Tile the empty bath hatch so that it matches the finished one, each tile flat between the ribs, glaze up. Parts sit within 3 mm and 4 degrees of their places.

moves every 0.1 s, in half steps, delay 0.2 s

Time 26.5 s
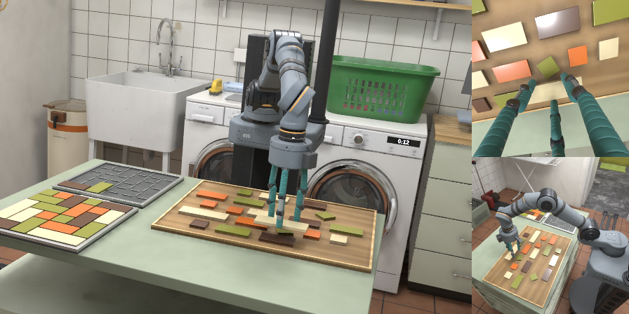C516 R537628572500600499597500524058e533529626

R400498546503502500500
R402498545
R400500546502502501500
R402500545
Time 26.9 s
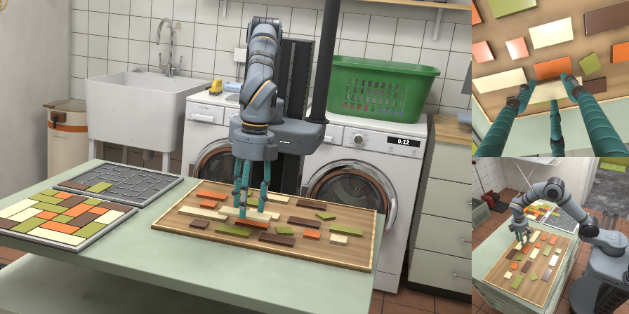C516 R515628582500600499597500524058e519523632

R402498545
R399498545
R400500546
R402500545500502500500
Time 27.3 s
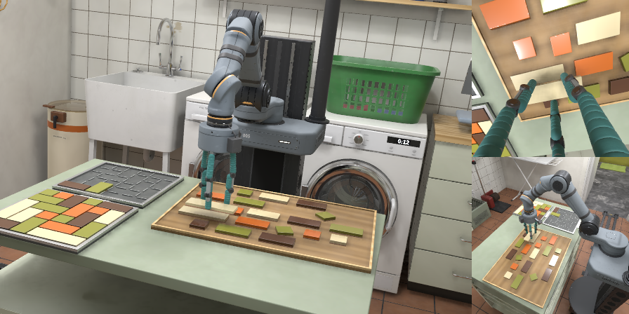C516 R493628592500600499597500523058e506520639

R402500545
R400500544
R400500544502502501500
R402504545
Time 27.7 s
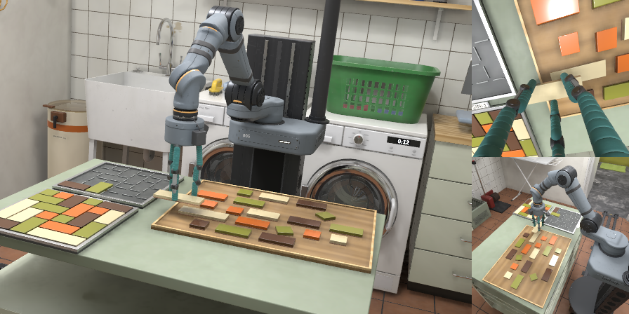C516 R468628604500600499598500522058e488519646

R402508545
R404508542
R419512538499502502500
R441516527
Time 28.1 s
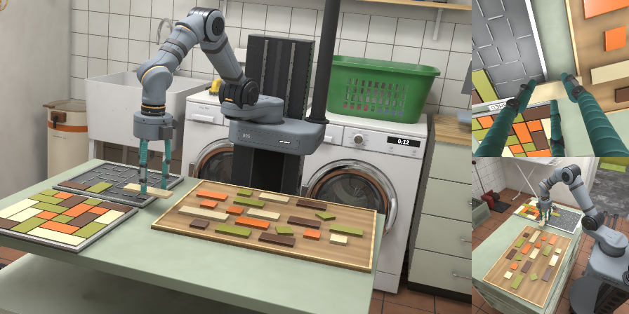C516 R446629613500600500598500521058e475523652

R462516516
R479514507
R492510504
hold
